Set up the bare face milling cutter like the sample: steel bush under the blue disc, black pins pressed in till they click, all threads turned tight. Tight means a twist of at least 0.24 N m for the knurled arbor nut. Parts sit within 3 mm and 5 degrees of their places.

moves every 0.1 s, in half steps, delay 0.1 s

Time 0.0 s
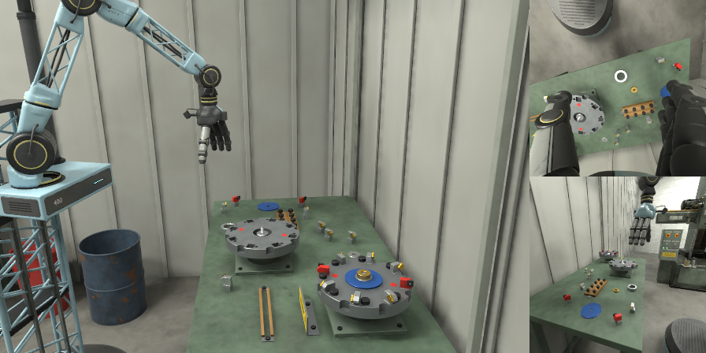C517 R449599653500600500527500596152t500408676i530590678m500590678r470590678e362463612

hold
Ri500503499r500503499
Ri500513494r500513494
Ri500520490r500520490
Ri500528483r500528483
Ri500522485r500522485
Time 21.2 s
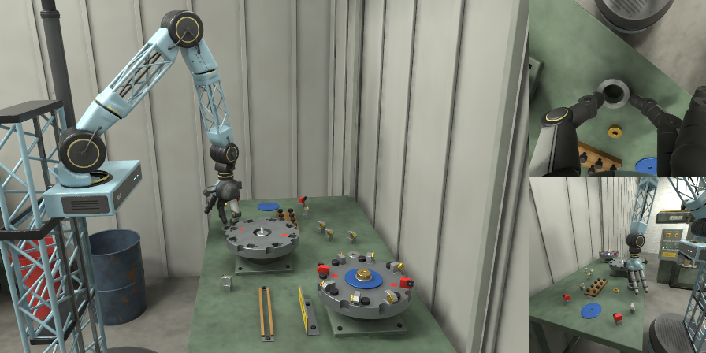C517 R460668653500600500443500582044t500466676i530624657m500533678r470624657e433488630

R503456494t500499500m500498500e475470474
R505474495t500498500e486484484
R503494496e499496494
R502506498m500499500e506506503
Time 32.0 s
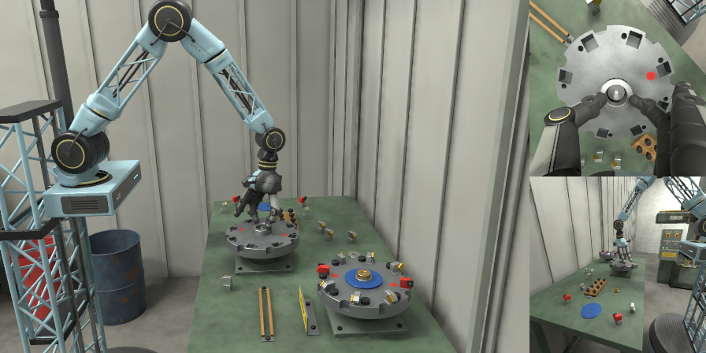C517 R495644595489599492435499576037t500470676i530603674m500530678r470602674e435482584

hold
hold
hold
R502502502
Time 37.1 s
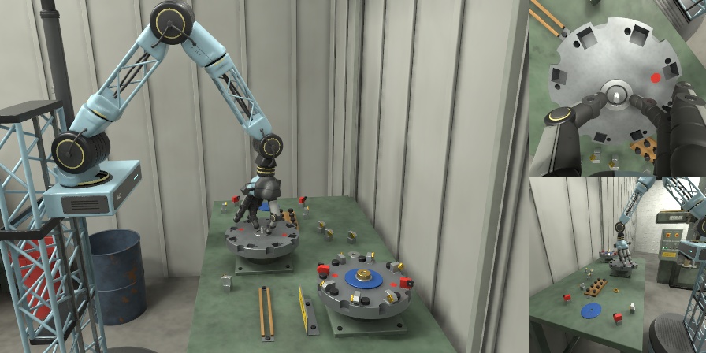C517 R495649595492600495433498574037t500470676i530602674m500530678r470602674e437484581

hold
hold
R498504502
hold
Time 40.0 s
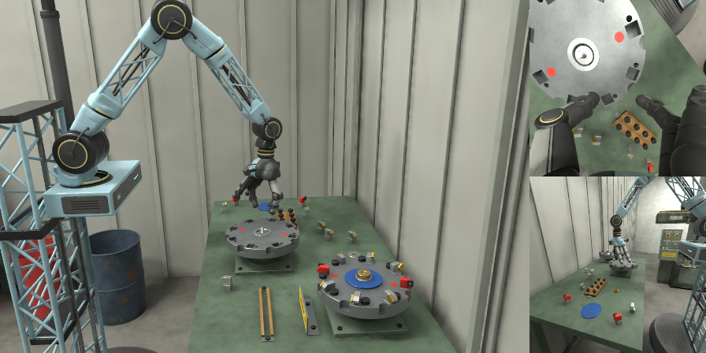C517 R496640626494600496432499573070t500453676i530622660m500546678r470622660e435482598

R504510622i500503497r500503497
R504512622502496498500e515522569
R501518623502496498500m500501500
R503518624503498496500
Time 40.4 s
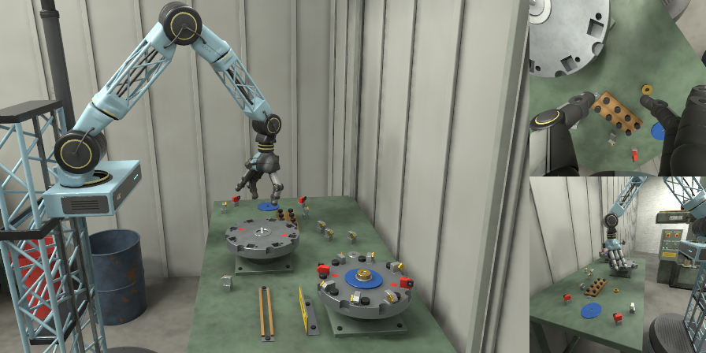C517 R497642649495600497431499572078t500448676i530621660m500550678r470621660e437486608

R504520620503498496500i500503497r500503497
R504520620503496496500
R502524621503496496500
R502526621503498496500i500503497r500503497
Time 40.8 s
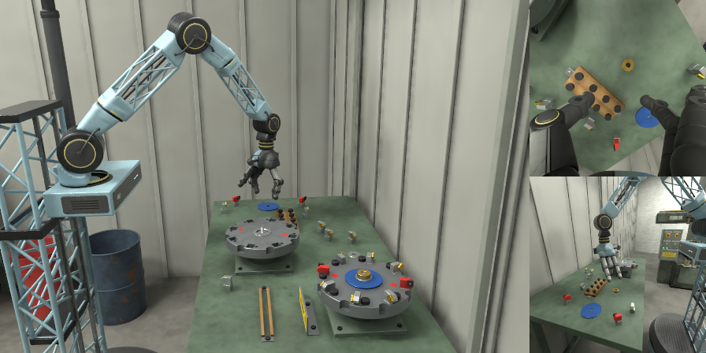C517 R497647679497600498429499571079t500448676i530620661m500550678r470620661e441495627

R502530619503498496500
R504532616503498496500i500503497r500503497
R504536607505498497500i500503497r500503497
R501540593i500503497r500503497
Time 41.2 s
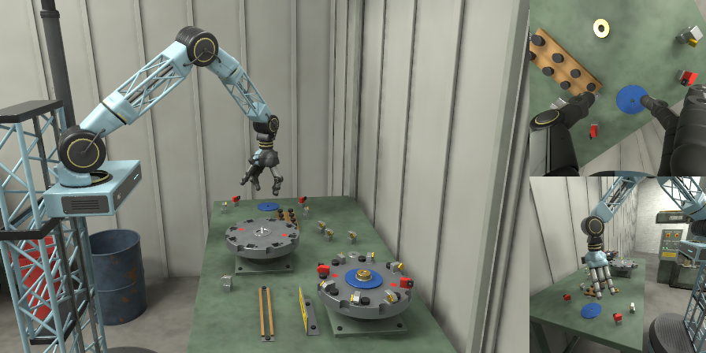C517 R498654705498600498428500570079t500448676i530618663m500550678r470618663e444507642

R501540565502498498500i500503497r500503497e503546551
R501536538i500504497
R500526516
R502518502502500498500
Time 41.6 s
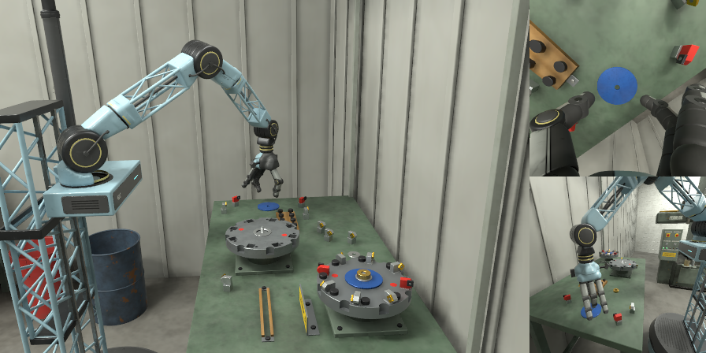C517 R498662717499600499428500569079t500448676i530616664m500550678r470616665e445515650

Ri500505496r500506495
Ri500505496
Ri500504496
R500500498r500505496
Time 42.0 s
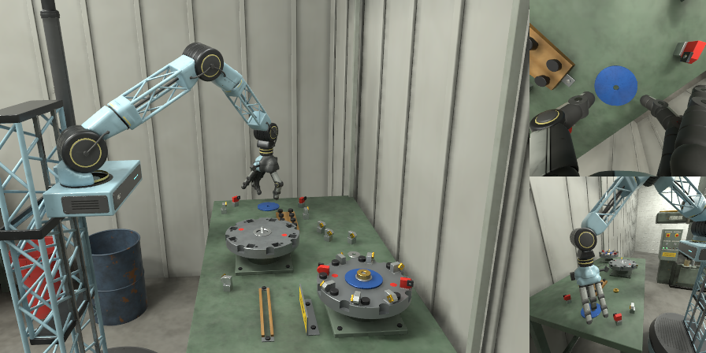C517 R498664718499600500428499569079t500448676i530622659m500550678r470617664e445516651

Ri500503497r500505496
Ri500503497r500505496
R500506500r500504496
R500520500500500498500
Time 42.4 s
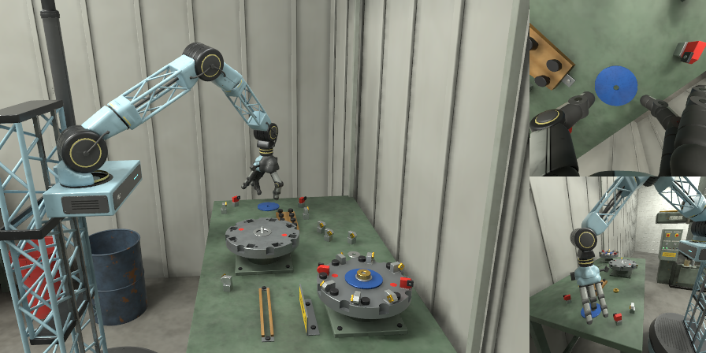C517 R498664718499600500428499569079t500448676i530621660m500550678r470622659e445516651

R500532500
R500538500i500503497
R500536500
R500530500
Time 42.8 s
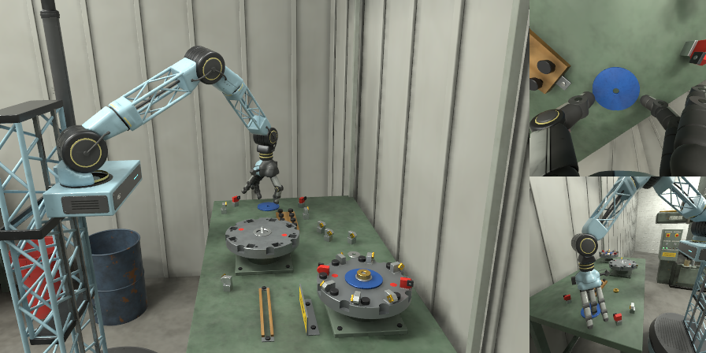C517 R498670718500600500428500569079t500448676i530620661m500550678r470624657e446520652

R500522500t500504500i500505495m500497500
R500512498t500505500i500505495m500495500
R500504498t500505500
Rt500505500m500495500
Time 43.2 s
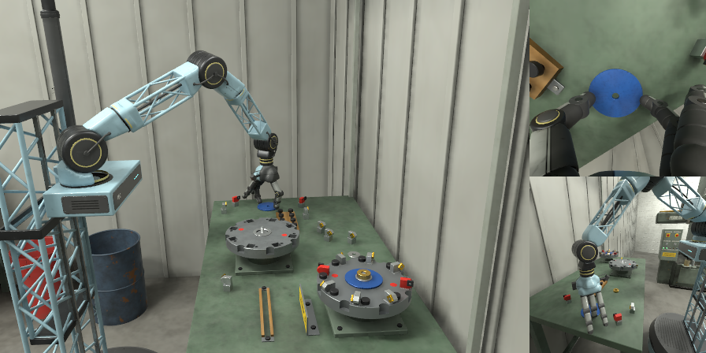C517 R498675718500600500428500569076t500450676i530620662m500549678r470624657e448523654

Rt500505500m500495500
Rt500501500
hold
Rm500495500
Rm500495500
Rt500501500
Rm500495500
Rt500501500
Rm500495500
Rt500501500
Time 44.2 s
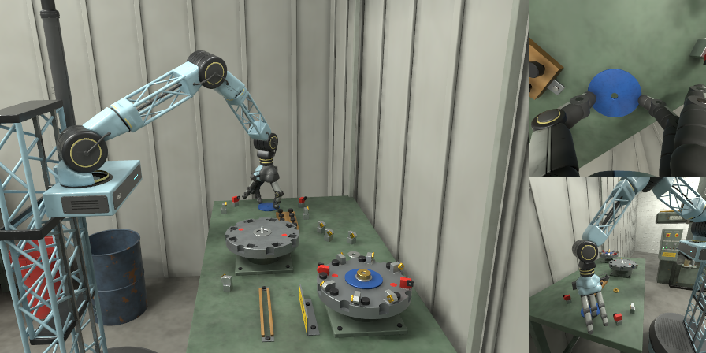C517 R498675718500600500428500569073t500449676i530619662m500546678r470624657e448523654

Rm500495500
Rt500501500
Rm500495500
Rt500501500m500499500
Rt500506499i500504496m500491498r500498502
Rt500512499i500501499m500483497r500494505
Rt500517498i500497503m500476495r500493506
Ri500494504r500492506
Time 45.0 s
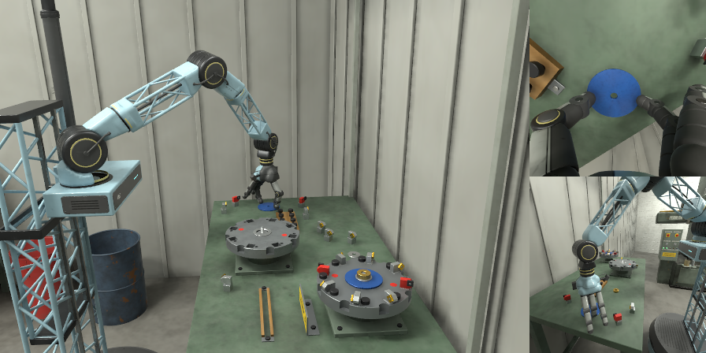C517 R498675718500600501428500569070t500449676i530617663m500543678r470621660e448523653

Ri500494504r500492506
R500496500i500494504r500492506
R500484500i500492505r500492505
R499460494i500492505r500492505
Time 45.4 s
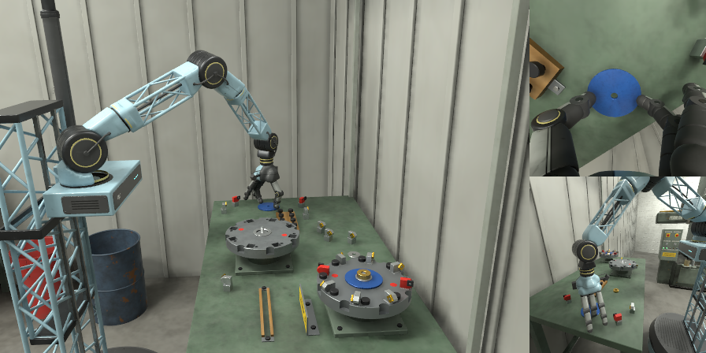C517 R498675718500600500428500569070t500450676i530610668m500543678r470612667e448523653

R498434484498498500500i500492504r500492505
R497418459498496500500i500494503r500492505
R496418427500494500500i500494503r500492504
R496426398500492500500i500494503r500494503
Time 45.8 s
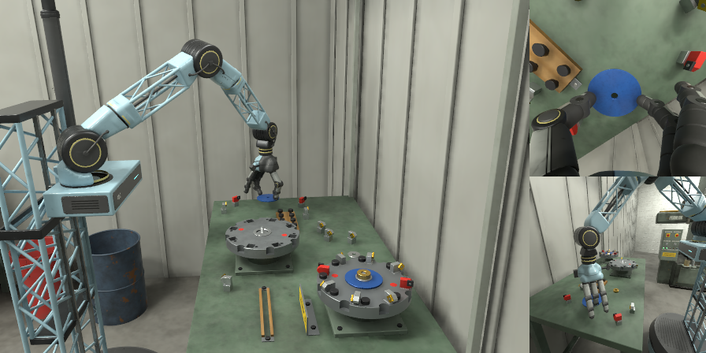C517 R498661712501600500426501567070t500450676i530601673m500544678r470602673e445513648

R496438384500492502500r500495502
R496448380500490502500i500496502r500496502
R496454378500490502500
R495458374498490502500
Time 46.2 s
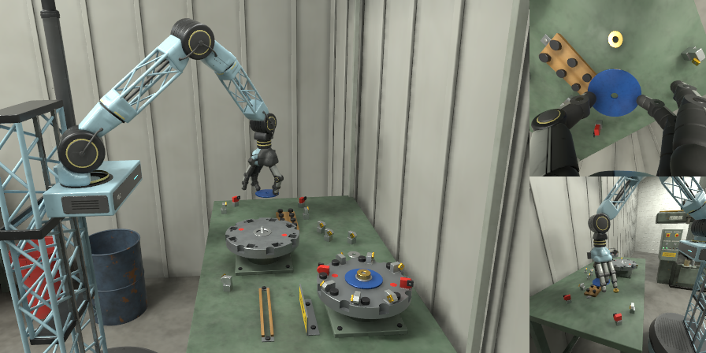C517 R497648687501600501422501562070t500450676i530595676m500544678r470596676e441497630

R493464372498490502500
R493468374500490502500
R495470372500490502500
R495474372500490502500e474466426
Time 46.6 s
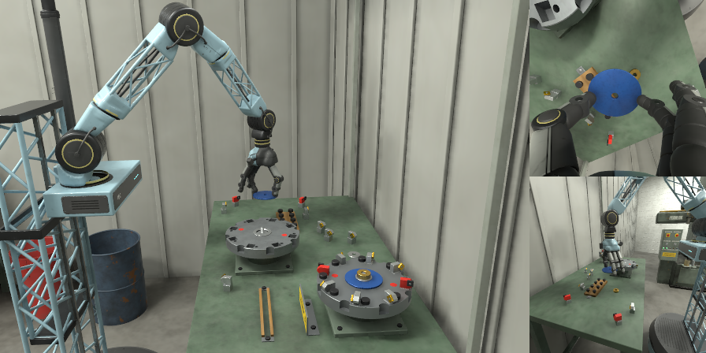C517 R496640660501600500417501556071t500450676i530595677m500544678r470595676e436485612

R495478372498490502500
R495480372498490502500
R495482372500490502500
R493486372500490502500
